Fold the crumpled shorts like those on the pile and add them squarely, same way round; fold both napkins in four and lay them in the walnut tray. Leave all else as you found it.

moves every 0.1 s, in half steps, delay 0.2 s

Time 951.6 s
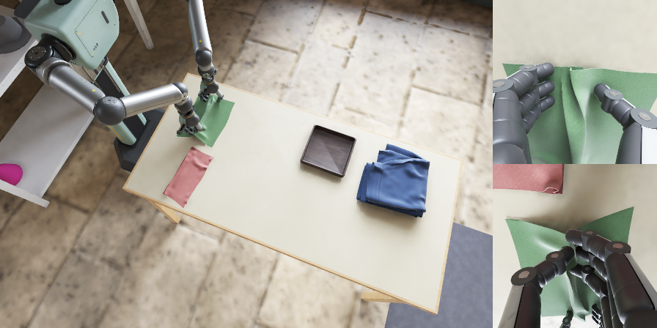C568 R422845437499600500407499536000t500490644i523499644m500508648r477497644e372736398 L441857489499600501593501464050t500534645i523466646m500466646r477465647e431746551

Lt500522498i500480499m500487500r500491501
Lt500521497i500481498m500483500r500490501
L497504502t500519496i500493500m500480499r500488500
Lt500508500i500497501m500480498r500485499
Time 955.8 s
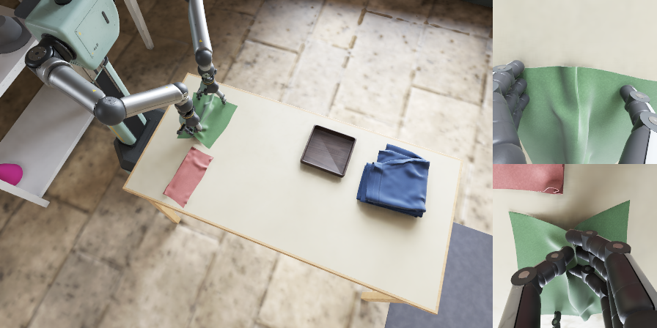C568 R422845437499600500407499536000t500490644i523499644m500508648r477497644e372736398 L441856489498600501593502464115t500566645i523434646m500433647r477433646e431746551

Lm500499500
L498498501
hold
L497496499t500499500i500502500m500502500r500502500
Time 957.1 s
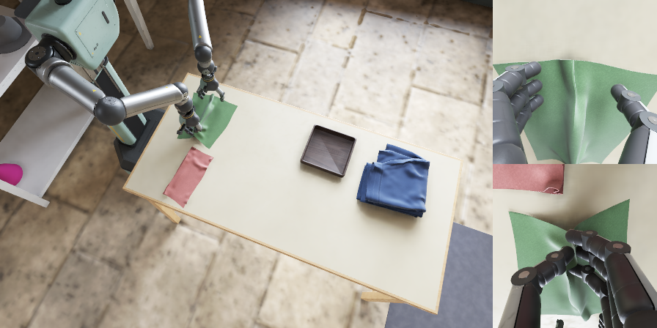C568 R422845437499600500407499536000t500490644i523499644m500508648r477497644e372736398 L442851489499600500593501464080t500553645i523456646m500455647r477455646e431743553

L501500502t500491500i500512500m500512500r500512500
Lt500490500i500510500m500511500r500510500
Lt500490500i500505500m500505500r500505500
L499498503t500490500i500504500m500504500r500504500
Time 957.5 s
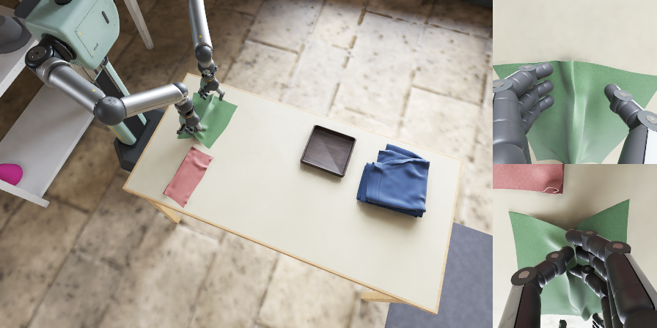C568 R422845437499600500407499536000t500490644i523499644m500508648r477497644e372736398 L442851489499600500593501464060t500545645i523468647m500467647r477468646e431743553

L501498502t500489500i500502500
Lt500499500r500501500
Lt500496499i500503499m500504499r500503499
L498498501t500498500i500501500m500501500r500501500
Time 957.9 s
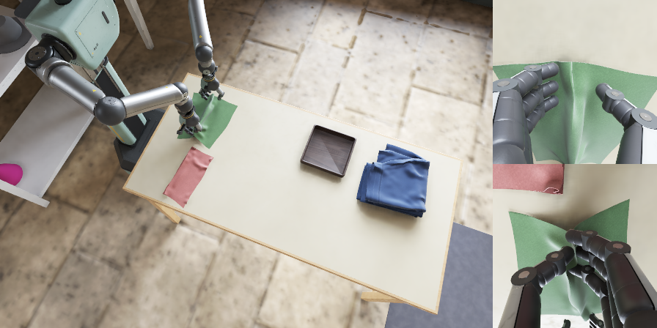C568 R422845437499600500407499536000t500490644i523499644m500508648r477497644e372736398 L443851489499600500593501464044t500534645i523473647m500472647r477473646e431743553

L501500502t500495500
Lt500498500
L499502503t500494499i500503500m500502500r500503500
L498502501t500498500i500499500m500499500r500499500
L498502501i500499500r500499500
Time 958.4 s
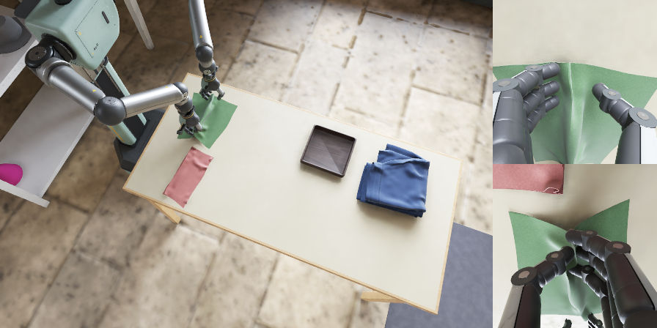C568 R422845437499600500407499536000t500490644i523499644m500508648r477497644e372736398 L443852489499600500593501464039t500531645i523474646m500474647r477474646e431743553

L498504501
L498504501
L498506501
L498506501
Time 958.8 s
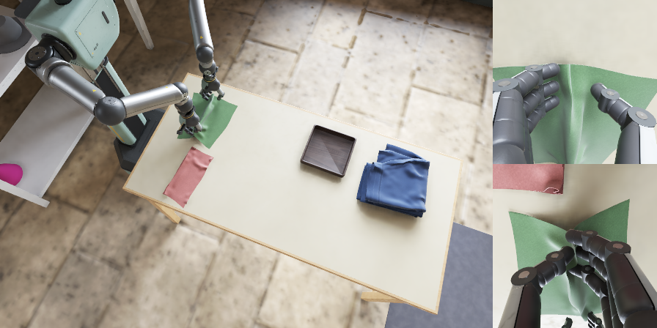C568 R422845437499600500407499536000t500490644i523499644m500508648r477497644e372736398 L443853489499600500593501464038t500529645i523473646m500473647r477473646e431744553

L498506501
L498506501
hold
hold
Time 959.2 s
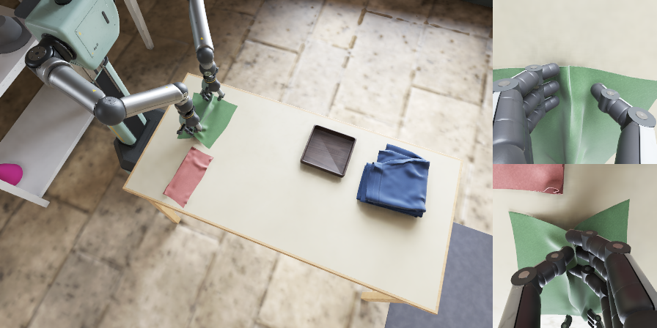C568 R422845437499600500407499536000t500490644i523499644m500508648r477497644e372736398 L444854489499600500593501464038t500529645i523473646m500473647r477473646e431745552

hold
L498500501
L498502501
L498506501
L498506501
L498506501
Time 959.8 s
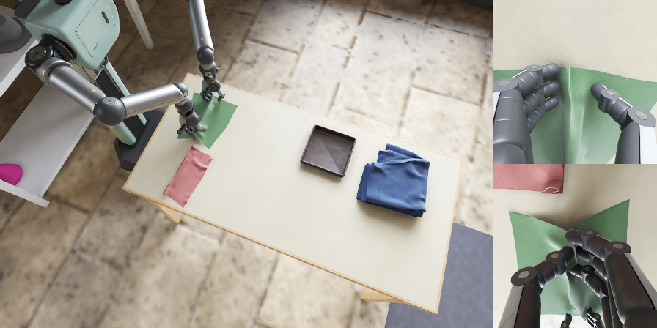C568 R422845437499600500407499536000t500490644i523499644m500508648r477497644e372736398 L444855489499600500593501464038t500529645i523473646m500473647r477473646e431745552

L498506501
L497506502
L497506502
hold
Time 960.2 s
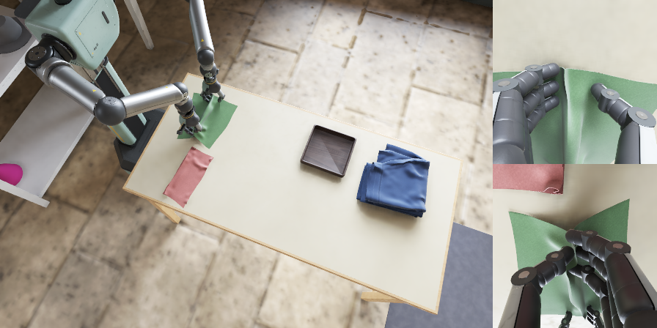C568 R422845437499600500407499536000t500490644i523499644m500508648r477497644e372736398 L444857489499600500593501464038t500529645i523473646m500473647r477473646e431746552

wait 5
Lt500499500m500501500r500501500
Lt500496500i500504500m500505500r500504500
hold
Lt500496500i500504500r500504500
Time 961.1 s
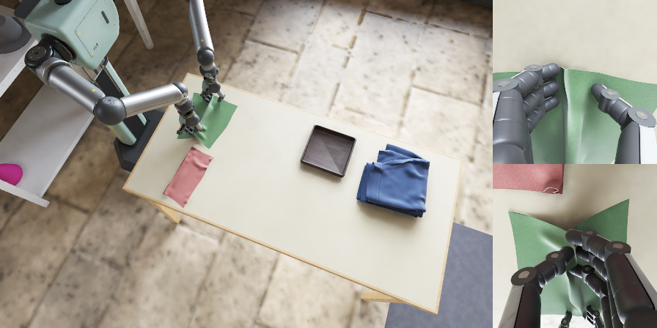C568 R422845437499600500407499536000t500490644i523499644m500508648r477497644e372736398 L444857489499600500593501464038t500529645i523473646m500473646r477474646e431746551

L497504502t500496500i500504500m500504500r500504500
Lt500496500i500504500m500504500r500504500
Lt500496500m500504500r500504500
L497506502t500496500i500504500m500504500r500504500
